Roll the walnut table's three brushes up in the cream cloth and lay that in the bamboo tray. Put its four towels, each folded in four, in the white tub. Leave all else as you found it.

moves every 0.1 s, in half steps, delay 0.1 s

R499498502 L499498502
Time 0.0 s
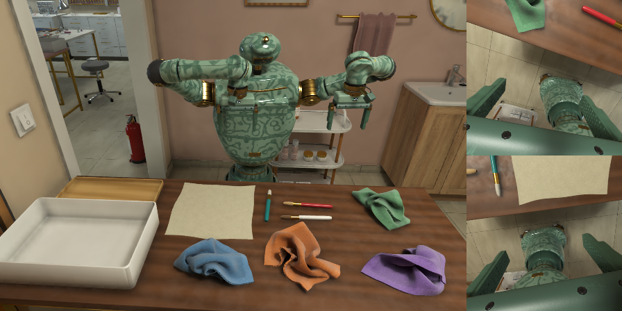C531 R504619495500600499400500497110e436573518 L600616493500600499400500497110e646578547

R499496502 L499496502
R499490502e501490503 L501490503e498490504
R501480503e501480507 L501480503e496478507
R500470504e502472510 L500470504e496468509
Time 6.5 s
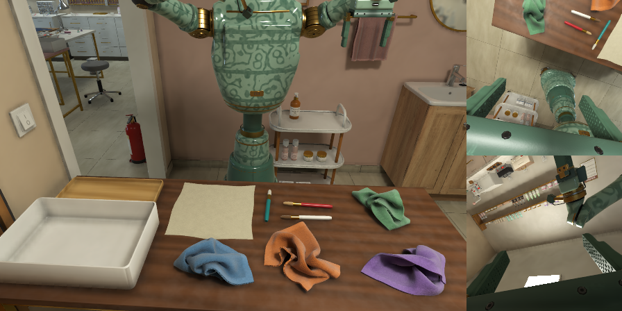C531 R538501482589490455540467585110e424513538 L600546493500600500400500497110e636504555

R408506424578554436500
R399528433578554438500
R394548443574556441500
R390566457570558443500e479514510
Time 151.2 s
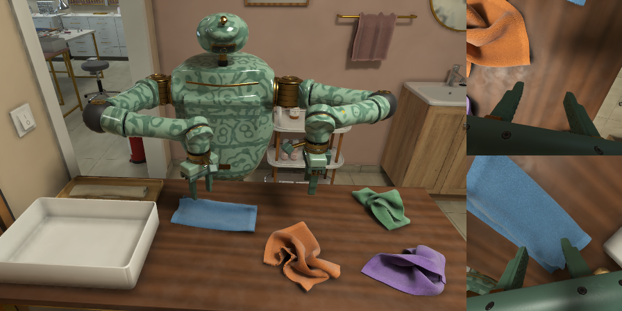C531 R477648440499600500425500434049e406586451 L559638437500600500506500600060e618588478

R536502495500534500500
R536502495498534499497 L499500502
R536504495499532497500
R536504495501532498500
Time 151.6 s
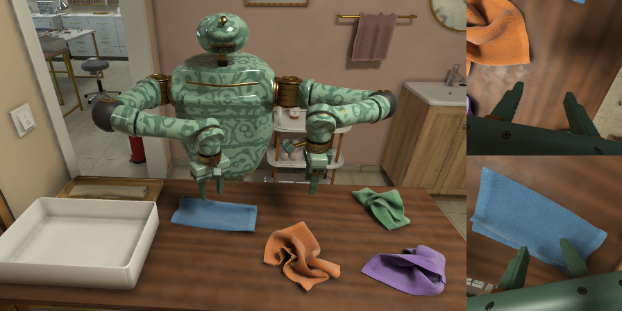C531 R485649438500600500411500455046e414584450 L559638437500600500506500600060e618588478

R538508496500532500500
R540514495500530500500
R543516494500530500500
R543518494500530500500
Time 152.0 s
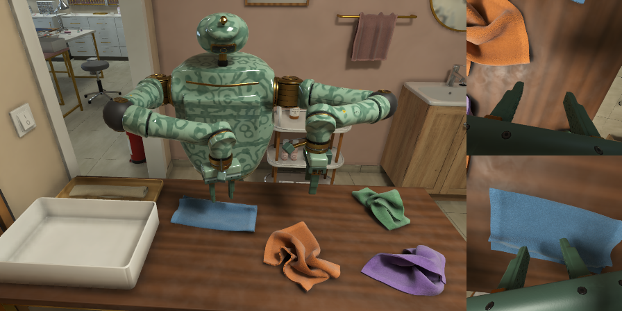C531 R493652437500600501403500477046e423584448 L559638437500600500506500600060e618588478

R543518494500530500500
R543518494500530500500
R543516494498530499500
R543516494498530499500
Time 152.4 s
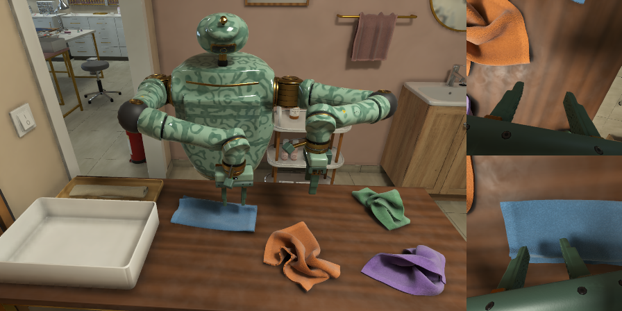C531 R503656436500600501400500500046e433584448 L559638437500600500506500600060e618588478

R543518494500530500500
R540522495500528500500
R523534498498518499500
R509546500
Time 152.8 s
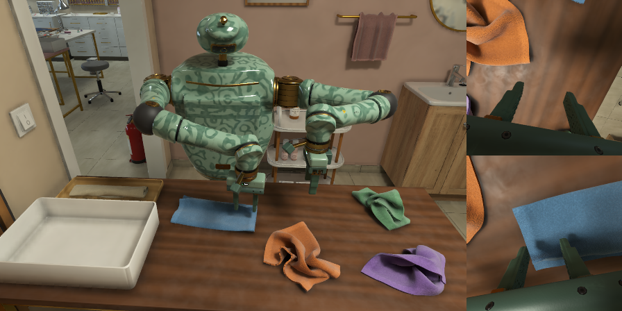C531 R511661435500600500402500519046e442587448 L559638437500600500506500600060e618588478

R500542500
R499528502
R499512502
hold
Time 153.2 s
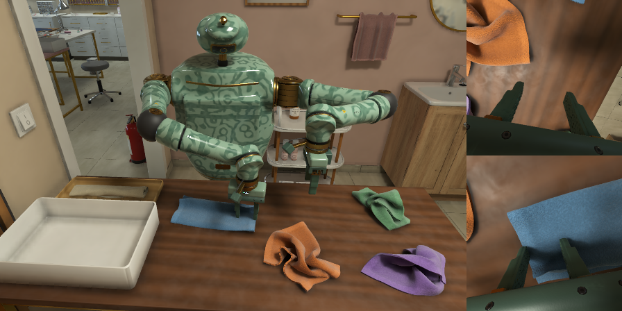C531 R511668435500600500402500519046e443591448 L559638437500600500506500600060e618588478

hold
R497502501500500500493
R496502503
R495500502500500500493
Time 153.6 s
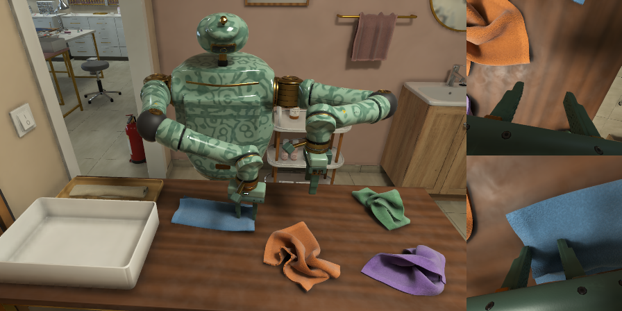C531 R510668435500600500402500519039e442592448 L559638437500600500506500600060e618588478

R495500502
R495500502500500500493
R495500502
R493500501500500500493
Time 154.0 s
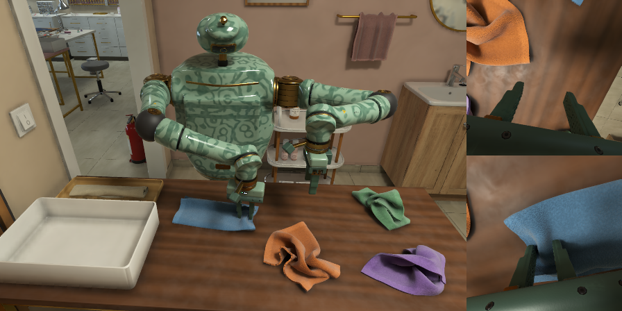C531 R509668435500600500402500519025e441591448 L559638437500600500506500600060e618588478

R493502501
R495502502500500500493
R495500502
R495500502502500501495
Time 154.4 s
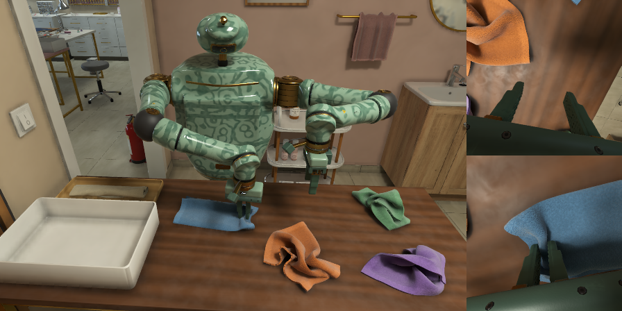C531 R508668435500600500402500519012e440591448 L559638437500600500506500600060e618588478

hold
R496502503500500500497
hold
R499500502
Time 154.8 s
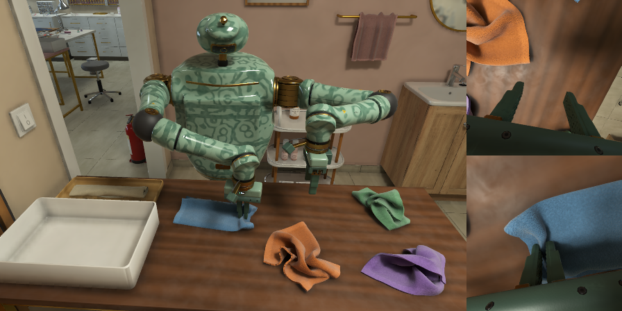C531 R508668436500600500402500519008e440591448 L559638437500600500506500600060e618588478

hold
R500500500500500500497
hold
R499500502
R497492501
R495480502
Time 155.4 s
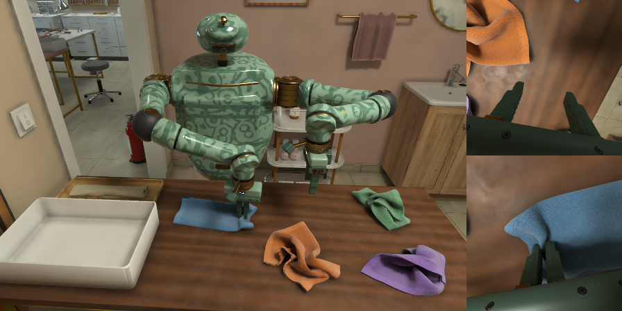C531 R508667436500600500402500518007e439591448 L559638437500600500506500600060e618588478

R489466504498500495500
R482452505497500487500
R468440506497502483500e426476501
R454434508496502480500
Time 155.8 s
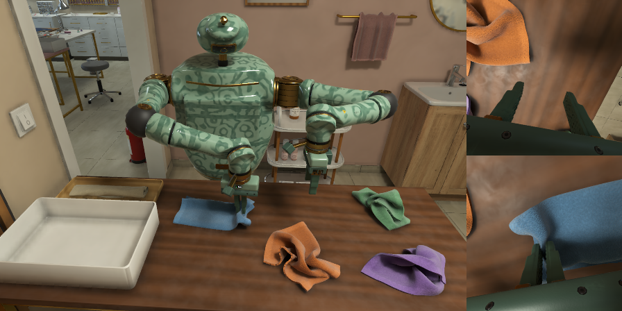C531 R505659436506600499402506518007e429586448 L559638437500600500506500600060e618588478

R443440512495500475500
R435452515495500473500
R430466515495500473500
R436480513495500475500
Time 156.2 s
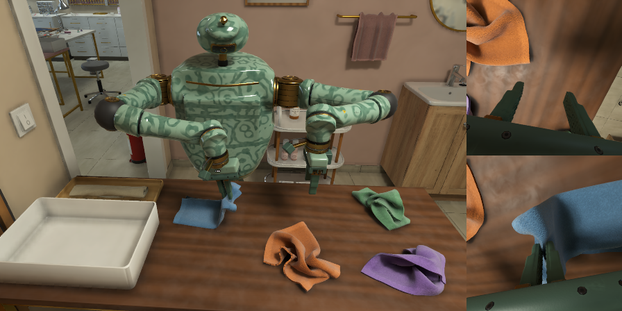C531 R492648439524597495405525518007e404584452 L559638437500600500506500600060e618588478

R460492509497500483500
hold
hold
hold
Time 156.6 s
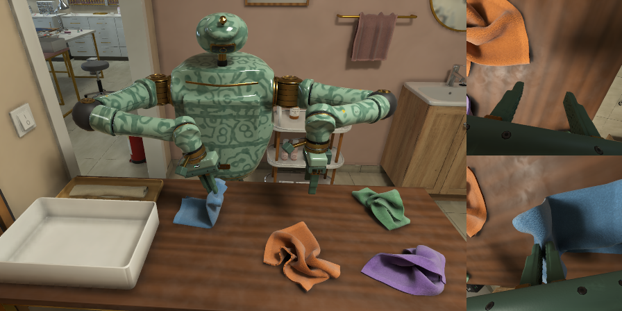C531 R485646440534594494408534518007e396586456 L559638437500600500506500600060e618588478

hold
R499498502
hold
R487502503499500493500
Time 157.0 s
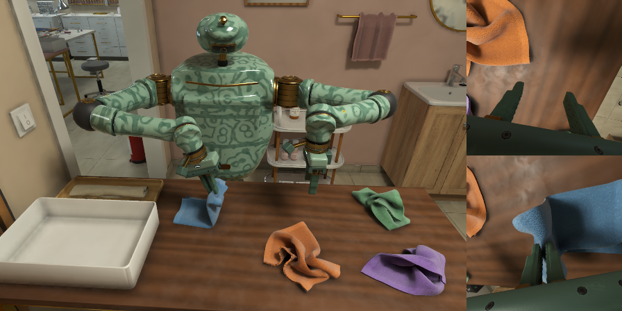C531 R485646440534594494408534518007e396586456 L558638437500600500506500600060e618588478

R460508509496500480500
R437518514492500471500
R432528516492500467500
R442538514494500468500
